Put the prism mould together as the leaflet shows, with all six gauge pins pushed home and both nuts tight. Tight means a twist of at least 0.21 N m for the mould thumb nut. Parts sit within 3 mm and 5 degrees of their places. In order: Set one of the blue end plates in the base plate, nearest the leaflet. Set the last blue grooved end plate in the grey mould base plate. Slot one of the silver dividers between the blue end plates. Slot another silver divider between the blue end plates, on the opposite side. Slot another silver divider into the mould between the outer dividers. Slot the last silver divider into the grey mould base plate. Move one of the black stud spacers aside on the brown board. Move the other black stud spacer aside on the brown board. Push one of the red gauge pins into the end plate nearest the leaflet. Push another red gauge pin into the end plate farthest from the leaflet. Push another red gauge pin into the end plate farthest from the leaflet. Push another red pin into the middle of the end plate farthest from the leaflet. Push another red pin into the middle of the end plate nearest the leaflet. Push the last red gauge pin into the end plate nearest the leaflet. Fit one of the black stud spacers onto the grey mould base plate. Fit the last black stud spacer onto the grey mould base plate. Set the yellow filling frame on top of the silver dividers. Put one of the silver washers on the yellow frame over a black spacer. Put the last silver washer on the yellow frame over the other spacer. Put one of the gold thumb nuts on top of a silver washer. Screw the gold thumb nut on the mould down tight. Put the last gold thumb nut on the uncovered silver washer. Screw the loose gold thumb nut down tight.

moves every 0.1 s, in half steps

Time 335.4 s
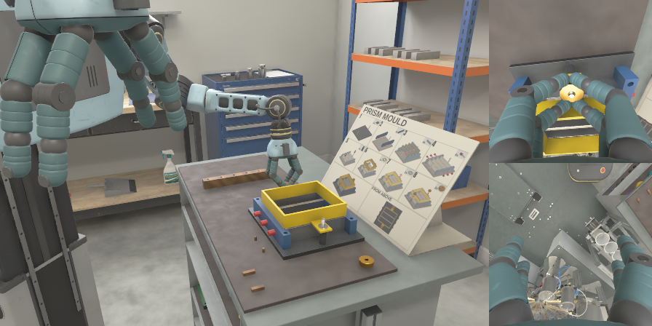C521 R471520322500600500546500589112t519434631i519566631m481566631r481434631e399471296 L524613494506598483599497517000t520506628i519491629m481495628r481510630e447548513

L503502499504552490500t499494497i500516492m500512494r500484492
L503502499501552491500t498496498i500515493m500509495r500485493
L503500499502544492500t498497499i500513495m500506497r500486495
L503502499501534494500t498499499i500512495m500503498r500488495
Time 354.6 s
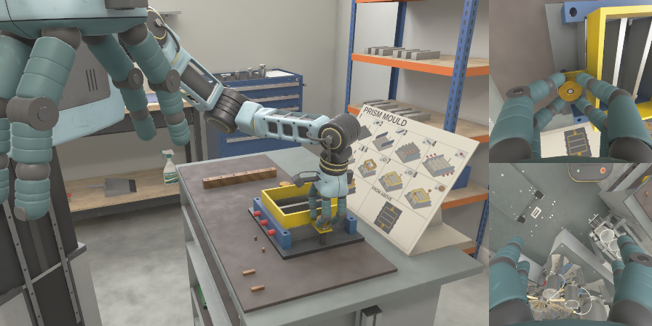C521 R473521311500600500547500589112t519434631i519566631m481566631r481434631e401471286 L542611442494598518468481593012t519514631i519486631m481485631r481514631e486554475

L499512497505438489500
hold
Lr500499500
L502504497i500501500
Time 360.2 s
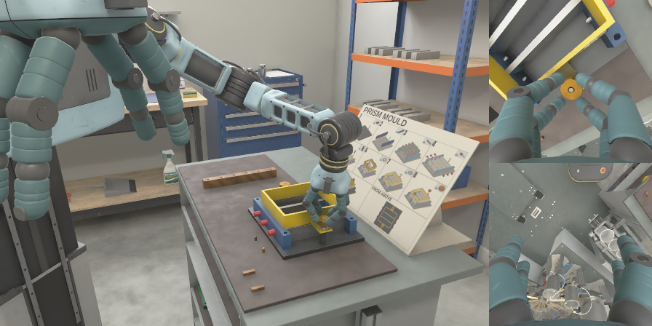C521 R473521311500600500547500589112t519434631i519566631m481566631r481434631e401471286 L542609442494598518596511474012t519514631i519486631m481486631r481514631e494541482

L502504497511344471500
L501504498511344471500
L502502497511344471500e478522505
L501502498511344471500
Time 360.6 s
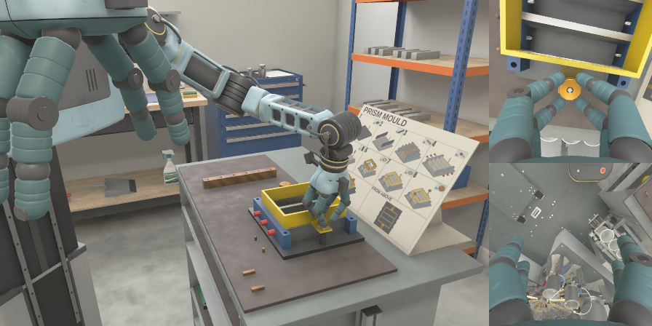C521 R473521312500600500547500589112t519434631i519566631m481566631r481434631e401471286 L542609442494598518583495556012t519514631i519486631m481485631r481514631e492544481

L502504497511342471500
L502508497511342471500
L500514496511344471500
L502518497511344471500
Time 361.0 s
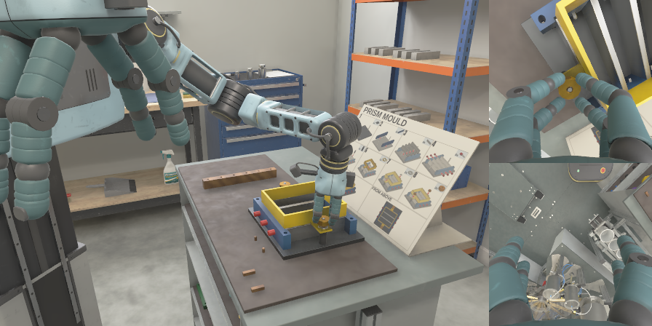C521 R473521311500600500547500589112t519434631i519566631m481566631r481434631e401471286 L542610442494598518510482598012t519514631i519486631m481485631r481514631e489549478

L501522498510352473500
L501518498508392479500
L499512497505438489500
hold
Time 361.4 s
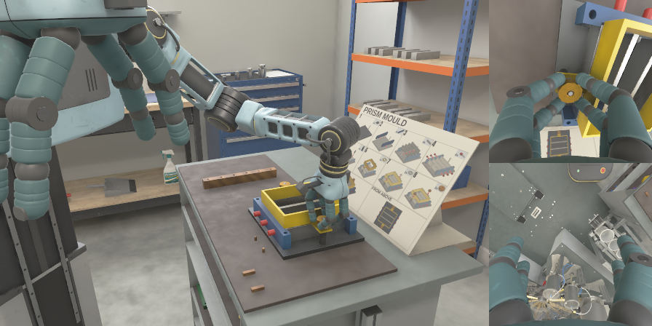C521 R473521311500600500547500589112t519434631i519566631m481566631r481434631e401471286 L542612442494598518453481586012t519514631i519486631m481485631r481514631e487553476

hold
L502504497
hold
L502504497500526504500t500498499i500503499m500504499r500496499
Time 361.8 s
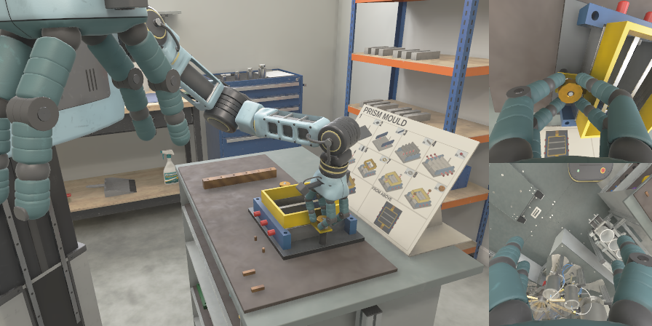C521 R473521311500600500547500589112t519434631i519566631m481566631r481434631e401471286 L542612442494598518452481586012t519514631i519486631m481485631r481514631e487553476

L502504497496572514500t500493497i500510496m500511496r500489496
L502504497492616521500t500488495i500518492m500518492r500482492e506478529
L502504497490644527500t500488495i500519491m500519491r500481491
L502502497489654529500t500489495i500519491m500518491r500482491
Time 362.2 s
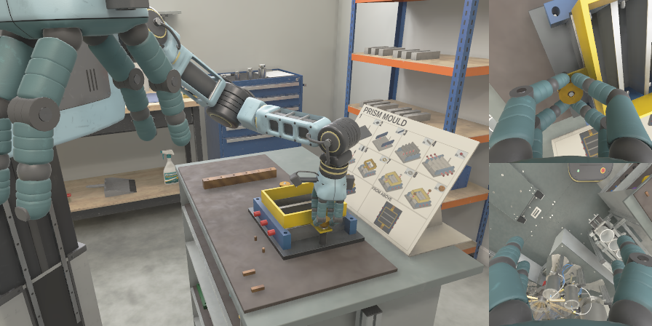C521 R473521312500600500547500589112t519434631i519566631m481566631r481434631e401471286 L542612442494598518511483598001t519508629i519491629m481493629r481507629e488551477

L502500497491658530500
L502500497491660530500i500517491r500484492
L502500497491660530500t499491496i500516492m500514493r500485493
L501500498490660531500t499493497i500515493m500513494r500487494
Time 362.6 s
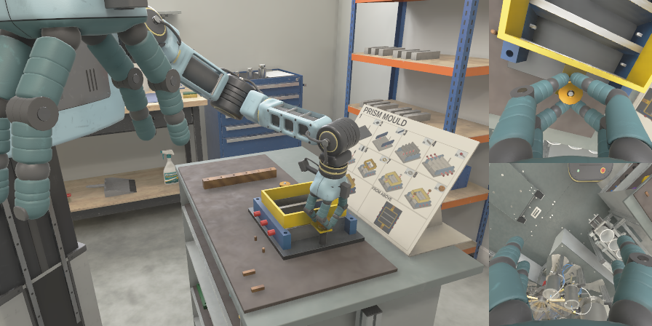C521 R473521312500600500547500589112t519434631i519566631m481566631r481434631e401471286 L542612442495598518584495554000t520507629i519491630m481494629r481507629e491546480

L502500497492658532500i500514493m500512495
L502500497493658531500i500514493m500510495r500489495
L502502497493658531500t499495498i500512494m500510496r500490496
L501502498491660530500t499496499i500511495m500509497r500492497
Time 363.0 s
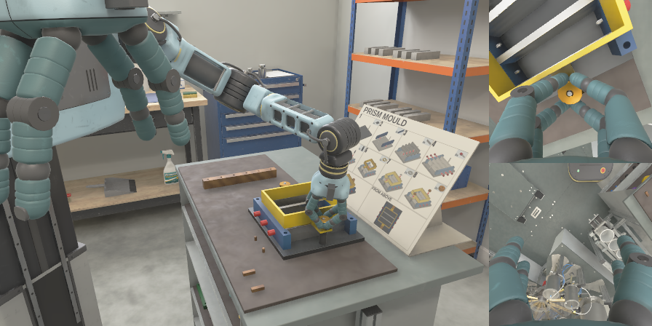C521 R473521312500600500547500589112t519434631i519566631m481566631r481434631e401471286 L542612442494598518595511470000t520506629i519490631m481493629r481507629e493542481

L501502498491660530500t499497499i500510495m500508497
L501502498491660530500i500509496m500507497r500493498
L501502498491660530500t499499500i500508497m500506498r500495499
L504502498491660530500t499500500i500506497m500504498r500496499
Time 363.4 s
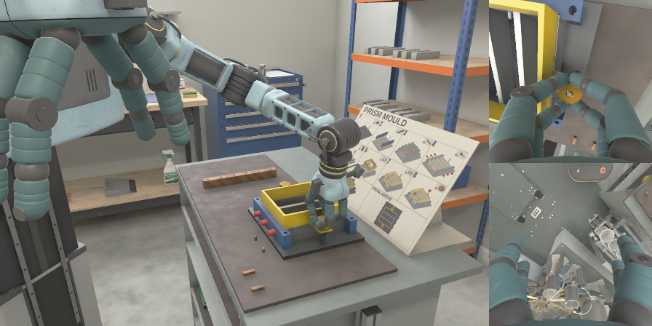C521 R473521311500600500547500588112t519434631i519566631m481566631r481434631e401471286 L542612442494598518535519408000t520506629i519490631m481492630r481508630e495539482

L504502498491658530500t499501501i500505498m500503499r500498499
L504502498491658530500t499502501i500503498m500501499r500499499
L504502498491658530500i500502500r500499500
L502502497491660530500t499503502i500501500m500500499r500499500
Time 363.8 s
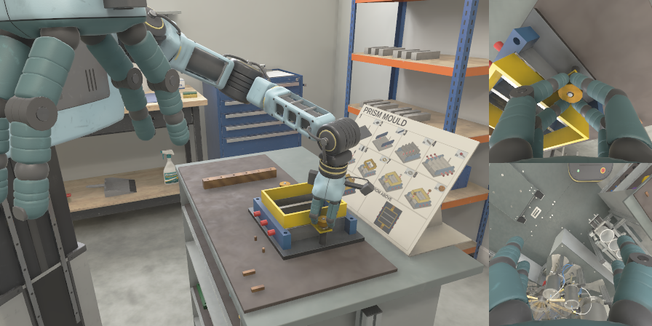C521 R473521311500600500547500589112t519434631i519566631m481566631r481434631e401471286 L542612442494598518450513414000t520507629i519491630m481492631r481509631e496537482

L502502497491660530500
L502504497492660532500t499502501
L502504497492660532500m500501500
L502504497493660531500r500499499
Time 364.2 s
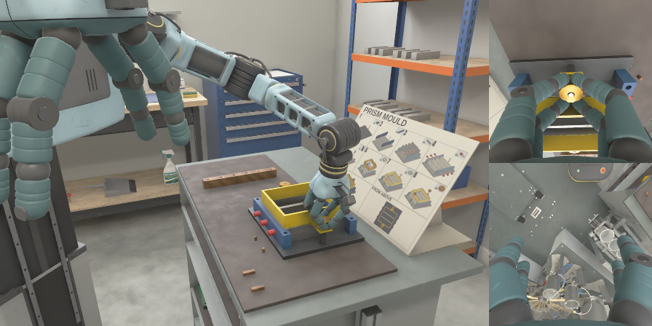C521 R473521312500600500547500589112t519434631i519566631m481566631r481434631e401471286 L543612442494598518401497484001t519508630i519491630m481491630r481510631e497535482

L502504497491658530500m500499500
L500504496493632526500t499501501i500500501m500499500
L499504497496586518500
hold
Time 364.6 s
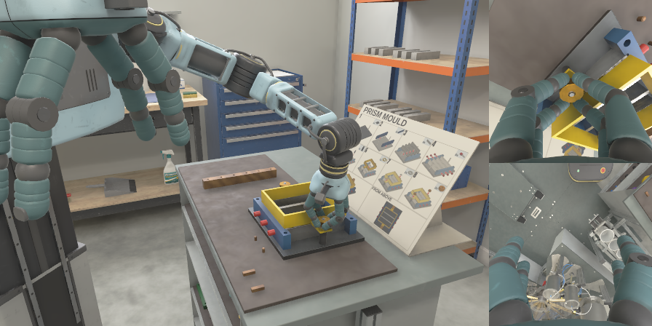C521 R473521311500600500547500589112t519434631i519566631m481566631r481434631e401471286 L543612442494598518414486549003t519509631i519491631m481491630r481511631e498533482

L501504498
hold
hold
hold
L501500498501490498500t499501500i500499500r500499500
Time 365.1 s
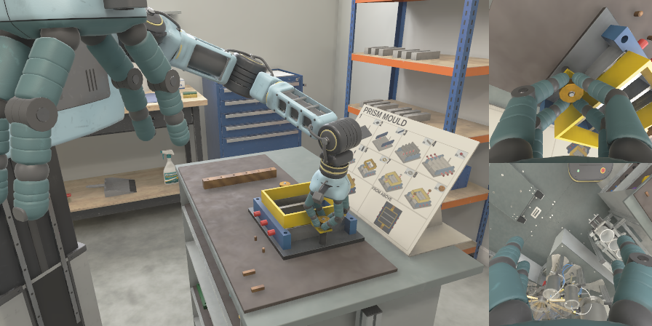C521 R473521311500600500547500589112t519434631i519566631m481566631r481434631e401471286 L542612442494598518416485552003t519509631i519491631m481491630r481511631e498533482

L501494498503472495500t499502500m500498501
L501488498506432487500t499503500i500497500m500496501r500502500
L502484497508392479500t500504500i500496500m500496500r500503500e486500519
L502486497509364475500t500503500m500497500
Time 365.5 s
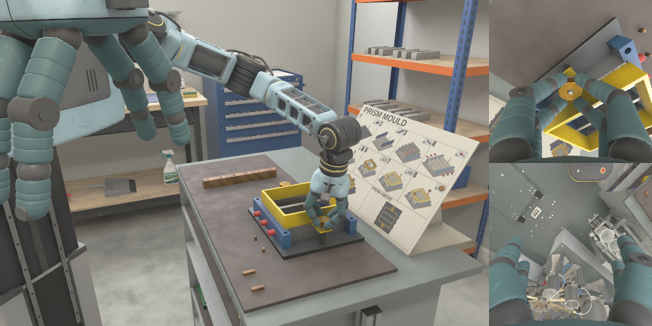C521 R473521311500600500547500589112t519434631i519566631m481566631r481434631e401471286 L542611442494598518404489526009t519513631i519488631m481487631r481513631e498533483

L502492497510350473500i500497500
L501498498511346471500i500499500
L502502497511344471500
L502502497511344471500
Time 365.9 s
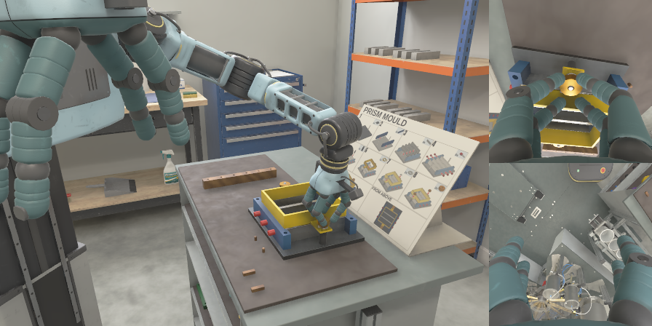C521 R473521312500600500547500589112t519434631i519566631m481566631r481434631e401471286 L542609442494598518416505446013t519514631i519486631m481486631r481514631e497535483

L502502497511344471500
L501502498511344471500
L502502497512344470500
L500504496512344470500
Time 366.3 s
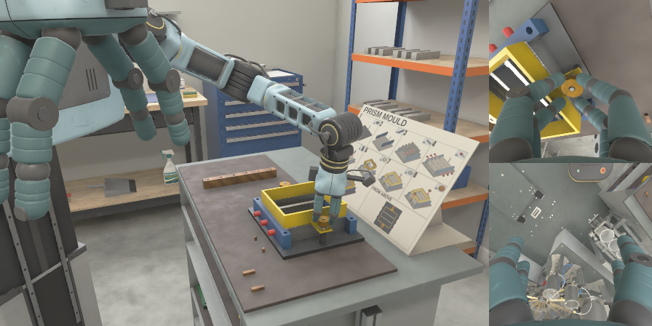C521 R473521312500600500547500589112t519434631i519566631m481566631r481434631e401471286 L543609442493598518488517402013t519515631i519486631m481486631r481514631e496537483

L500504496511344471500
L500504496509344470500
L502504497509344470500
L502502497511344471500
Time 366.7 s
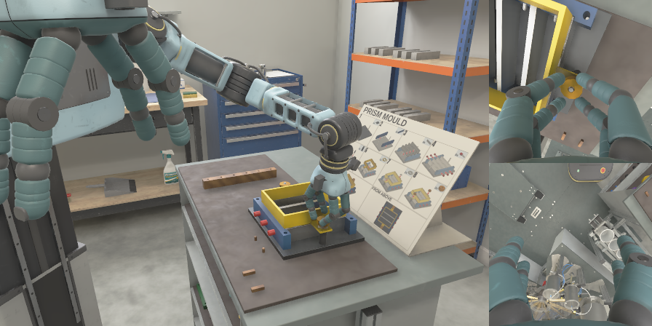C521 R473521311500600500547500589112t519434631i519566631m481566631r481434631e401471286 L542609442494598518568517429013t519515631i519486631m481486631r481514631e495539482

L502502497511344471500e482516510
L502502497511344471500
L501504498511344471500
L501504498511344471500
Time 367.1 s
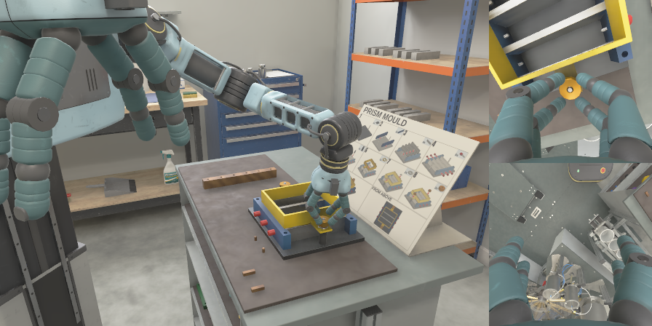C521 R473521311500600500547500589112t519434631i519566631m481566631r481434631e401471286 L543609442494598518600505506013t519515631i519486631m481486631r481514631e493542482

L500504496511344471500
L502504497511344471500
L502504497511342471500
L502508497511342471500
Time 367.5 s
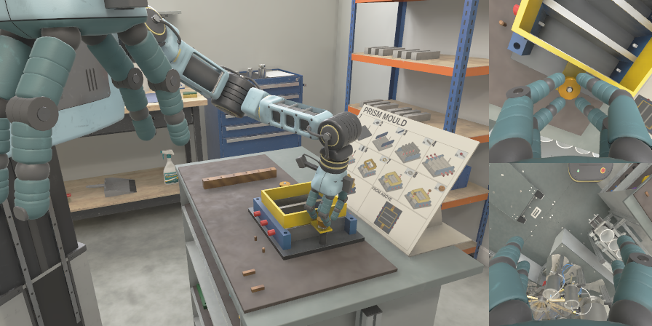C521 R473521311500600500547500589112t519434631i519566631m481566631r481434631e401471286 L542609442494598518560489579013t519515631i519486631m481486631r481514631e491546480

L502512497511344471500e475528499
L499518497511344471500e473532495
L501520498510352473500e471532494
L501518498507392481500
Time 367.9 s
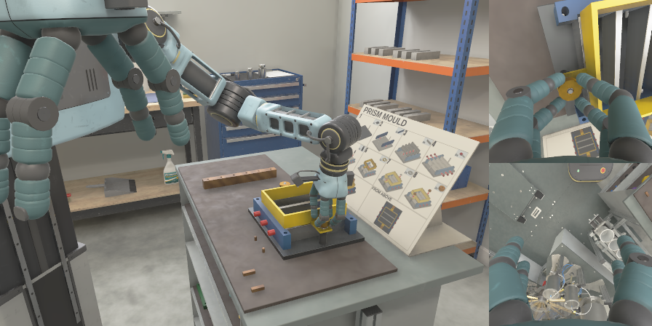C521 R473521311500600500547500589112t519434631i519566631m481566631r481434631e401471286 L542611442494598518478481596013t519515631i519486631m481486631r481514631e488551477

L501512498505438489500
hold
L502504497
Li500501500
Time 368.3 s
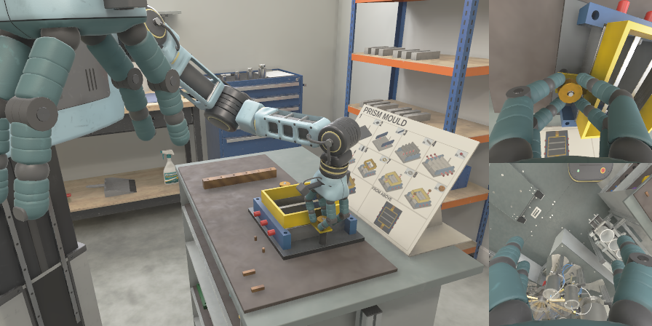C521 R473521311500600500547500589112t519434631i519566631m481566631r481434631e401471286 L542612442493598519452481586013t519515631i519486631m481486631r481514631e487553476

hold
L502504497498526503500t500498499i500502499m500503499r500497499
L502504497494572513500t500494498i500509497m500510496r500490496
L502504497492616521500t500489496i500517493m500518492r500482492
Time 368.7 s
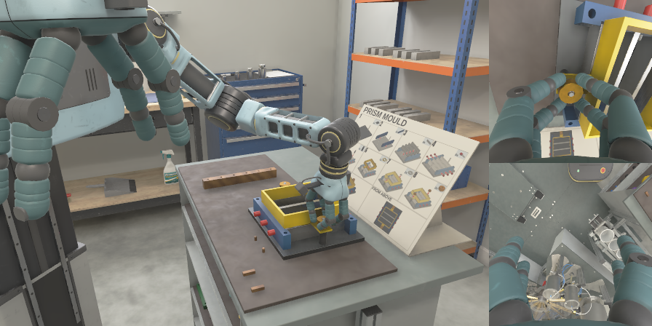C521 R473521311500600500547500589112t519434631i519566631m481566631r481434631e401471286 L542612442494598518457481588011t519514631i519487631m481487631r481513631e487552477

L502502497490644527500t500487494i500521490m500521490r500479489
L502502497491656530500t500488495r500481491
L502500497491658530500
L502500497491658530500
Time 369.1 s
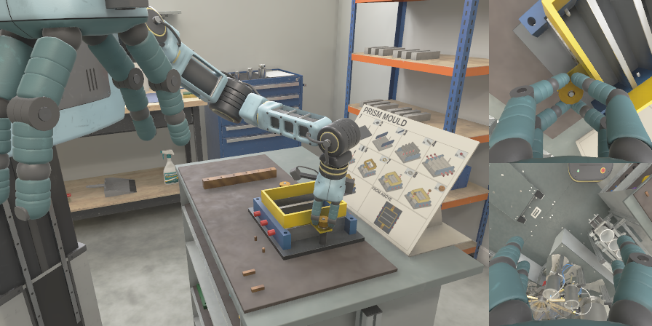C521 R473521312500600500547500589112t519434631i519566631m481566631r481434631e401471286 L542613442494598518533485593001t520508629i519491630m481494628r481507629e490547479

L502500497491658530500m500515493r500484492
L502500497493660531500t499492497i500516492m500513494r500485493
L502500497493660531500t499493497i500515493m500512495r500487494
L502500497493660531500t498494497i500514493m500511495r500488495
